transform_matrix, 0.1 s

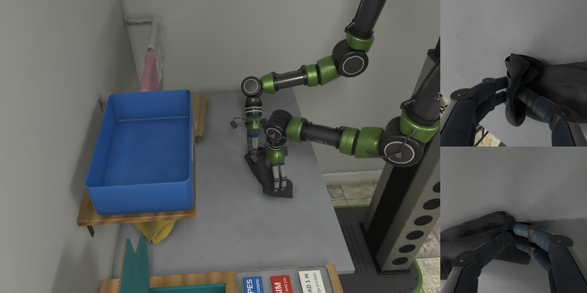R 459 -141 19, 0 14 -99, 0 -99 -14, 2, tips 0 -10 145, 12 9 145, -12 9 145. L 400 56 36, -7 47 -88, 12 -87 -47, 8, tips 0 11 143, 12 -13 146, -12 -14 146. Base. Camera 599 876 1001, -1 -73 -68, -100 4 -3
right matrix: 1.000 0.003 0.002 0.459 0.003 -0.991 0.137 -0.141 0.003 -0.137 -0.991 0.019; gripper: 0.002; thumb: 0.000 -0.010 0.145; index: 0.012 0.009 0.145; middle: -0.012 0.009 0.145
left matrix: 0.990 0.124 -0.065 0.400 0.140 -0.874 0.466 0.056 0.001 -0.470 -0.883 0.036; gripper: 0.008; thumb: 0.000 0.011 0.143; index: 0.012 -0.013 0.146; middle: -0.012 -0.014 0.146
base: 0.000 0.000 0.000

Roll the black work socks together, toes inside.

right matrix: 1.000 0.003 0.002 0.458 0.003 -0.991 0.137 -0.147 0.003 -0.137 -0.991 0.040; gripper: 0.006; thumb: 0.000 -0.011 0.145; index: 0.012 0.011 0.146; middle: -0.012 0.012 0.146
left matrix: 0.990 0.124 -0.065 0.400 0.140 -0.874 0.466 0.056 0.001 -0.471 -0.882 0.036; gripper: 0.000; thumb: 0.000 0.004 0.140; index: 0.012 -0.006 0.143; middle: -0.012 -0.006 0.143
